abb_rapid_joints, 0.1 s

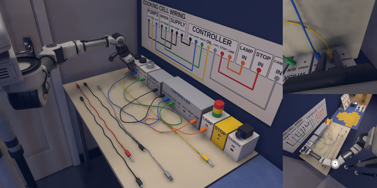R joints -70 87 90 70 -87 -68 0, 836 363 52, 36 1 -93, 0 100 1, 24. Torso joints 588. Base. Camera 238 -749 715, 43 71 -56, 86 -52 0
MoveAbsJ [-69.8,86.9,89.9,69.7,-86.8,-68.2,-0.1], vmax, fine, tool0;
g_MoveTo 23.9;
Set_torso [588.1];
Set_base [0.0,0.0,0.0];

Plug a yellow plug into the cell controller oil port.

MoveAbsJ [-70.0,87.0,89.8,69.9,-86.8,-68.2,-0.1], vmax, fine, tool0;
